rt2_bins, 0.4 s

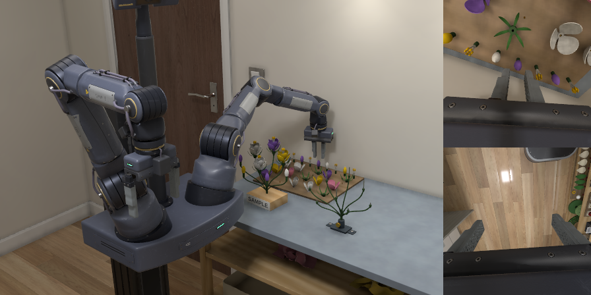R 358 -336 416, 0 0 -100, 0 100 0, 110. L 40 822 73, -4 13 -99, -95 -31 0, 23. Base. Camera 1239 -1063 973, -63 68 -36, 74 67 -4

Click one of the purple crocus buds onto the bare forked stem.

0 128 128 128 128 128 128 0 127 127 122 128 128 128 201 128 128 128
